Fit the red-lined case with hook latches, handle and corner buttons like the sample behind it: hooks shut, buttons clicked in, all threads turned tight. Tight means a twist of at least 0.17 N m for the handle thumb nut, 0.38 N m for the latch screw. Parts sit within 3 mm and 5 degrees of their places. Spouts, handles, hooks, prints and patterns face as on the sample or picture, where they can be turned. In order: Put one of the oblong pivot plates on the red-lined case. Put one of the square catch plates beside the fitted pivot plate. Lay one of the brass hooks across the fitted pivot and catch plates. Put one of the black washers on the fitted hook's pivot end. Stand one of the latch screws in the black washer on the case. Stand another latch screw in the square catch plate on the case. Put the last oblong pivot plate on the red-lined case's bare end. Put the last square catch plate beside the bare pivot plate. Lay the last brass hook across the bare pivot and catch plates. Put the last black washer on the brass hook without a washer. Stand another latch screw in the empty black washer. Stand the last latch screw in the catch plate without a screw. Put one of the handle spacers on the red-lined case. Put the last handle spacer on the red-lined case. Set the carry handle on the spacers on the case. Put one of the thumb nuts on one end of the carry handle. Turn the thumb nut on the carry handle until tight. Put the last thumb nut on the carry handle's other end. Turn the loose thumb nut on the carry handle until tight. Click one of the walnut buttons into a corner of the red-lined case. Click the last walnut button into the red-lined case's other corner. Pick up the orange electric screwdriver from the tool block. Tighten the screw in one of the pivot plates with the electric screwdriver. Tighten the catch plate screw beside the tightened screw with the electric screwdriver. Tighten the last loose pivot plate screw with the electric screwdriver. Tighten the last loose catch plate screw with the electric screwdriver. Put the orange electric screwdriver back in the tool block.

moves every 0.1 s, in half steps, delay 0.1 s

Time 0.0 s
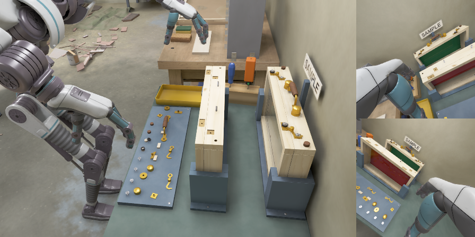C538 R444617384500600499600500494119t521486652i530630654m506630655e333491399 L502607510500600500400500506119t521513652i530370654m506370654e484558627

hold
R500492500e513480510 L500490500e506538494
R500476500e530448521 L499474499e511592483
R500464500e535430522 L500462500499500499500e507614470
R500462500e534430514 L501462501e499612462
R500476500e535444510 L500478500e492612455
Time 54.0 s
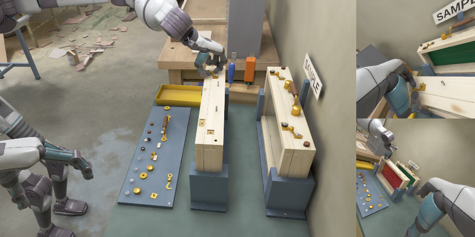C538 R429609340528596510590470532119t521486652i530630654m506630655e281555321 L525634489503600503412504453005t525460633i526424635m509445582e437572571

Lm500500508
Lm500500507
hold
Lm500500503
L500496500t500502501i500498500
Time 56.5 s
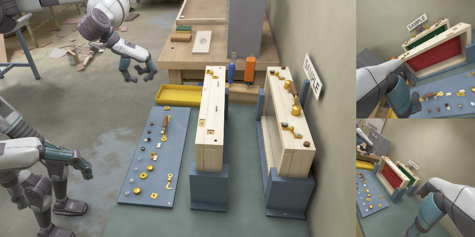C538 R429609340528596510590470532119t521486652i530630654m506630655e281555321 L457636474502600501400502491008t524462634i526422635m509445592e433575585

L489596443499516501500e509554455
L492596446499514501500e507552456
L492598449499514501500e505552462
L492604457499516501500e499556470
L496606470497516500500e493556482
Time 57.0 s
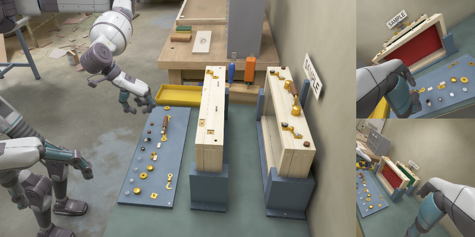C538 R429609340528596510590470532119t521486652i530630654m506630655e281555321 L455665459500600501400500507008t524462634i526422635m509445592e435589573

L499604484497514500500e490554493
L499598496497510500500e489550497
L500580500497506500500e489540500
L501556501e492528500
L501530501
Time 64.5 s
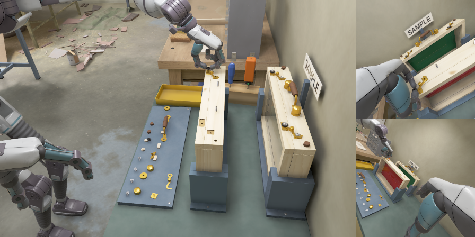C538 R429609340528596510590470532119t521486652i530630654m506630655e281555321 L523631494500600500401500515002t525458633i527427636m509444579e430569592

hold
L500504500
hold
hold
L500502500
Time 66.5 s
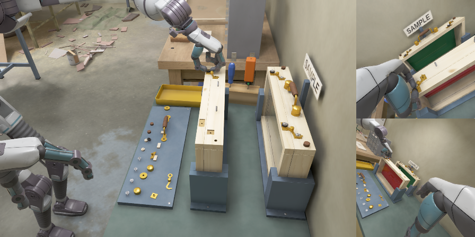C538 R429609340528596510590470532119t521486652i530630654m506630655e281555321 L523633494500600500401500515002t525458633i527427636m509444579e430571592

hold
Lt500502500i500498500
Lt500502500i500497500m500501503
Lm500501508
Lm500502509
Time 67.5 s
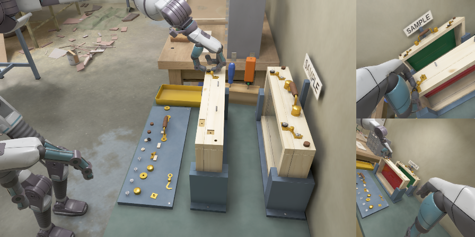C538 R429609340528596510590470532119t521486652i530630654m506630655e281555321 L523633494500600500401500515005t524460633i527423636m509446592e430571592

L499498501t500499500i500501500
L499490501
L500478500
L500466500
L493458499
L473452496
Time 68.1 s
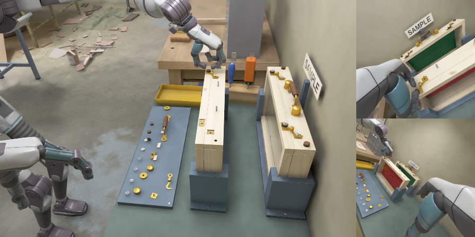C538 R429609340528596510590470532119t521486652i530630654m506630655e281555321 L523628494500600500401500515004t525460633i527424636m509445593e430568593

L449454494e491472520
L421466491e487476527
L403480489e483486534
L394490486e484492530
L393496488e486496525
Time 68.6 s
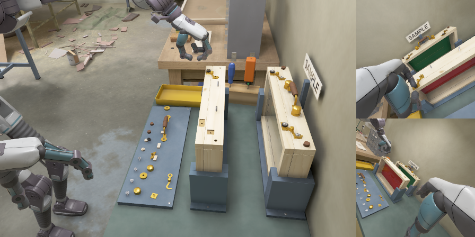C538 R429609340528595510590470532119t521486652i530630654m506630655e281555321 L504619492501600500401501515004t525459633i527424636m509445593e426563600

L394496486e487494521
L395496485e491494514
L394500483e494496508
L396506479e499500504
L403518469e509504483
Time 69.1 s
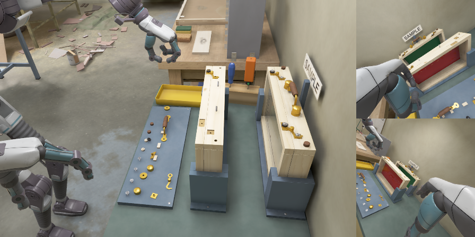C538 R429608340528595510590470532119t521486652i530630654m506630655e281555321 L473618487501600499401501515004t525459633i527424636m509445593e423562605

L414538455e520516466
L434554441e529526449
L454568433e533534434
L472576429e533540428
L482580428e530544425
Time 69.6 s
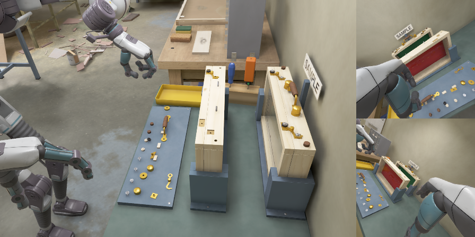C538 R429609340528596510590470532119t521486652i530630654m506630655e281555321 L457631473500600500401500515004t525459633i527424636m509445593e431570591

L486580429e526550427
L488580431e522550425
L489580432e518550427
L489582432e513550428
L489586438e508554434
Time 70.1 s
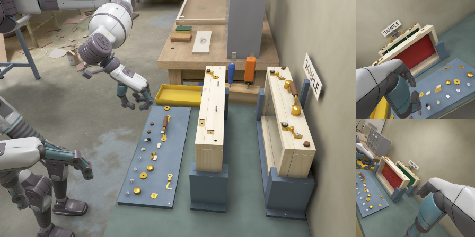C538 R429609340528596510590471532119t521486652i530630654m506630655e281555321 L454653454499600500401499515004t525459633i527424636m509445593e436583570

L491590448e502556442
L493598465e496558459
L496600479e492558472
L499594493e489554486
L500580500e487546493
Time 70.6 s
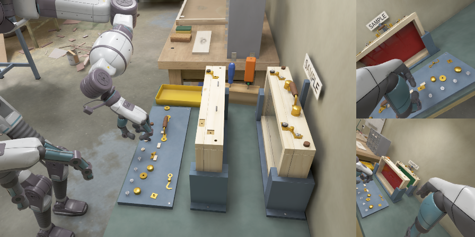C538 R429609340528596510590470532119t521486652i530630654m506630655e281555321 L453678444499600501401499515004t525459633i527424636m509445593e436598559

L500558503e490532498
L500536500e494520500
L500518500
hold
hold
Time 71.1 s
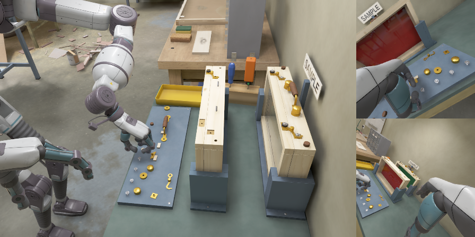C538 R429609340528596510590470532119t521486652i530630654m506630655e281555321 L453689444500600500401500515004t525459633i527424636m509445593e434603558

hold
L499504490
L497508480
L496514479
L497518483
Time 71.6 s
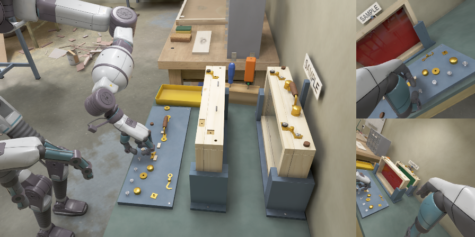C538 R429609340528596510590470532119t521486652i530630654m506630655e281555321 L452691441500600500401500515004t525459633i527424636m509445593e434605555

L499518493
L500514497
L500508500
hold
hold
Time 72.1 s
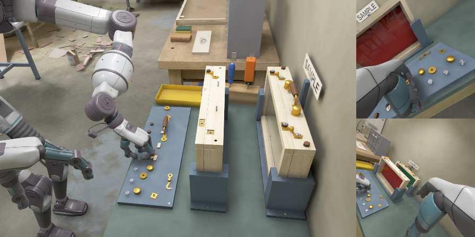C538 R429609340528596510590470532119t521486652i530630654m506630655e281555321 L452694440500600500401500515004t525459633i527424636m509445593e433607554

hold
Lt500497500i500504500
Lt499496500i500505500
Lt499496500i500505500
Lt500496500i501505500
Lt501496500i501505500
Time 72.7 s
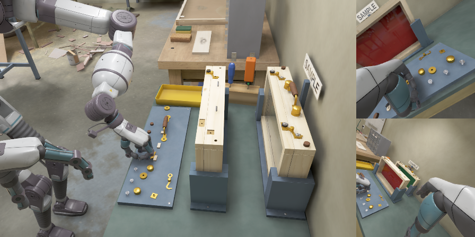C538 R429609340528596510590470532119t521486652i530630654m506630655e281555321 L452694440500600500401500515000t524455634i527430636m509445593e433607554

Lt501500500i500502500
Lt500500498i500502498m500500499
Lt500499498m500501496
Lt500496498i500503498
Lm500500496
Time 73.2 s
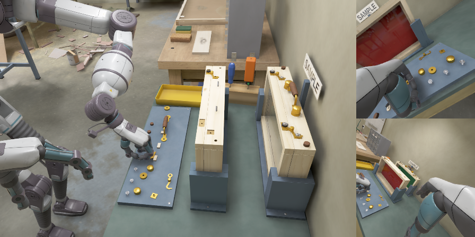C538 R430609340528596510590470532119t521486652i530630654m506630655e281555321 L452694440500600500401500515000t524455633i527431635m509446589e433607554

Lt500497499m500500496
Lm500500496
hold
Lm500499497
L500496500e504492499
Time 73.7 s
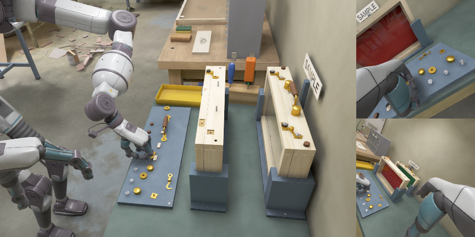C538 R429609340528596510590470532119t521486652i530630654m506630655e281555321 L452694440500600500401500515000t524455633i527432635m509446584e433607554

L500492500e504490499
L500488500e503492500
L500488500e501492501
L500486500
L500482500
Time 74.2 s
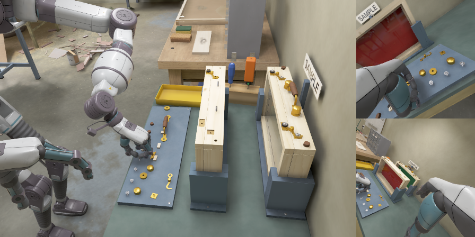C538 R429609340528596510590470532119t521486652i530630654m506630655e281555321 L452690440500600500401500515000t524455633i527432635m509445583e434604554

L500476500
L500458500
L500434500e510462507
L503414509e514448514
L504404518e512442527
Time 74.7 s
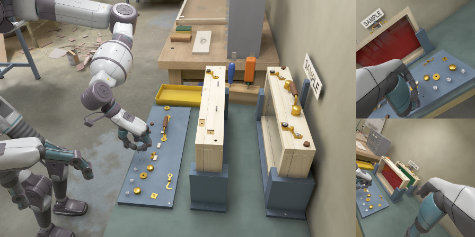C538 R429609340528596510590470532119t521486652i530630654m506630655e281555321 L452674441500600500401500515000t524455633i527432635m509445583e436597556

L507404535e507444541
L509402550e502442557
L511412562e498444566
L511416568e492448572
L512414569e488446573
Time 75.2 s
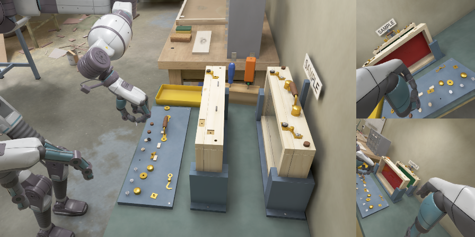C538 R430609340528595510590470532119t521486652i530630654m506630655e281555321 L455650456500600500401500515000t524455633i527432635m509445583e436582572

L512416569e484446572
L512416569e480446573
L514414568e477448571
L516418568e473452569
L523420567e470456569
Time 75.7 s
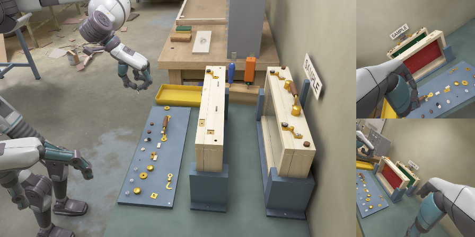C538 R429609340528595511590470532119t521486652i530630654m506630655e281555321 L457629472500600500401500515000t524455633i527432635m509445583e430568592

L542426565e468460565
L562444560e473472552
L583460547e480482537
L597482536e489492520
L606496525e499500501
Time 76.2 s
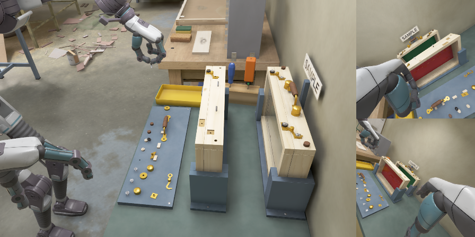C538 R429608340528595510590470532119t521486652i530630654m506630655e281555321 L478616487500600500401500515000t524455633i527432635m509445583e424562604

L609506519e504506493
L607510515e509508486
L607512515e511508480
L607514515e514510475
L609514514e516510470
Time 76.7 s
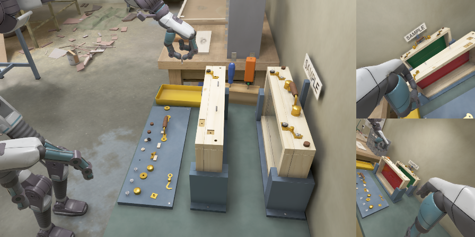C538 R429609340528596510590470532119t521486652i530630654m506630655e281555321 L507618492499600500401499515000t524455633i527432635m509445583e426563599

L599520512e517512466
L581526511
L555528508
L528526503
L510522502
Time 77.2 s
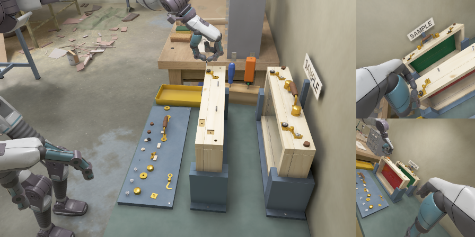C538 R430609340528596510590470532119t521486652i530630654m506630655e281555321 L523624495499600500401499515000t524455633i527432635m509445583e430567593

L501516499
L500508497
hold
L500502500
hold
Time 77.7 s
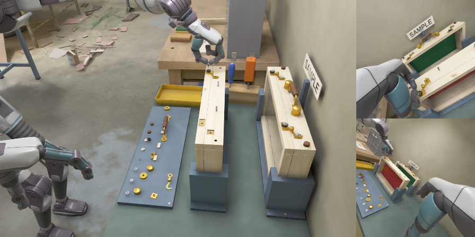C538 R429609340528596510590470532119t521486652i530630654m506630655e281555321 L523626495500600500401500515000t524455633i527432635m509445583e430568593

hold
hold
L501502499
L501506499
hold
hold
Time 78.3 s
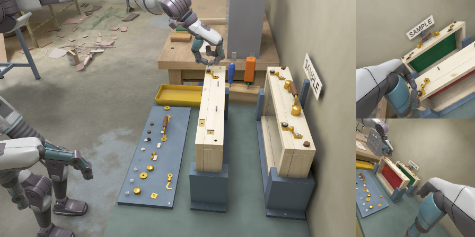C538 R429609340528596510590470532119t521486652i530630654m506630655e281555321 L523626494500600500401500515000t524455633i527432635m509445583e430568593

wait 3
L501500499
L501502499
hold
L500502500
L500502500
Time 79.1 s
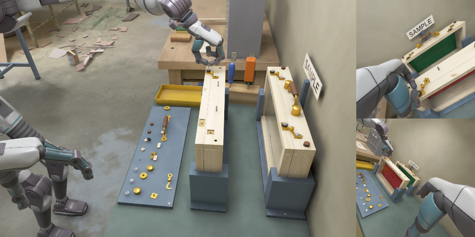C538 R429609340528596510590470532119t521486652i530630654m506630655e281555321 L523627494500600500401500515000t524455633i527432635m509445583e430569592

L500504500
L500504500
L500504500
L500504500
L500506500
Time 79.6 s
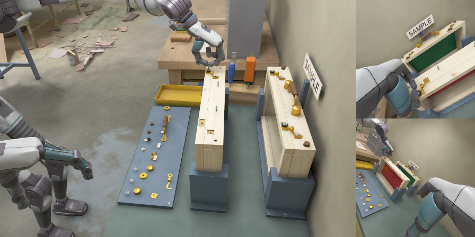C538 R429609340528596510590470532119t521486652i530630654m506630655e281555321 L523628494500600500401500515000t524455633i527432635m509445583e430569592

L500508500
L500510500
L500510500
L500510500
L500508500
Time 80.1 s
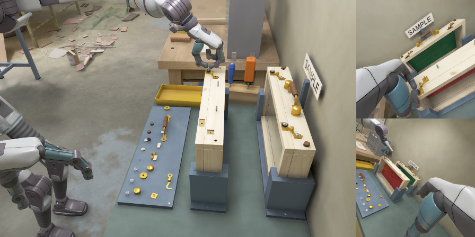C538 R429609340528596510590470532119t521486652i530630654m506630655e281555321 L523630494500600500401500515000t524455633i527432635m509445583e430570592

L500500500
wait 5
Lt501497499i500502499
Lt501499500i500501500
Lt500501500i500499500
hold
hold
Lt500501500i500499500
Lt500502500i500498500
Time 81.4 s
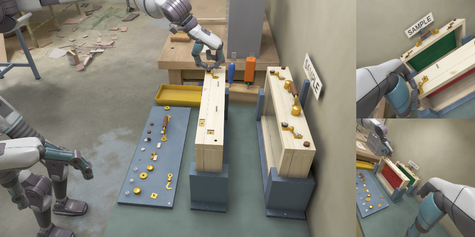C538 R430609340528596510590470532119t521486652i530630654m506630655e281555321 L523630494500600500401500515000t524456633i527431636m509445583e430571592

Lt500505500i499496500
hold
Li499496500m500500503
Lt501499500m500501506
Lm500500507
Lm500500506
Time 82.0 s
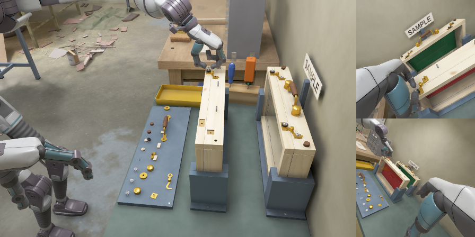C538 R429609340528596510590470532119t521486652i530630654m506630655e281555321 L523630494500600500401500515004t524460633i527425636m509446588e430571592

Lt500499500
Lm499500502
Lm499500501
L500494500i500499500m500500501
L500486500
L500474500
